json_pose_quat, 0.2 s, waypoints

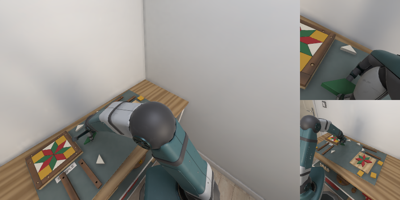R 277 563 79, -25 14 -96, 72 69 -9, 19, tips 16 23 124, 15 68 126, 7 44 68. Base. Camera 21 178 680, 71 4 -71, 6 -100 0
{"arm": {"position": [0.277, 0.563, 0.079], "rotation": [0.144, -0.394, -0.908, -0.014], "gripper": 0.019, "thumb": [0.016, 0.023, 0.124], "index": [0.015, 0.068, 0.126], "middle": [0.007, 0.044, 0.068]}, "base": [0.000, 0.000, 0.000]}

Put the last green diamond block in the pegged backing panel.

{"arm": {"position": [0.338, 0.528, 0.079], "rotation": [0.141, -0.442, -0.886, -0.008], "gripper": 0.003, "thumb": [0.016, 0.028, 0.123], "index": [0.015, 0.063, 0.125]}}
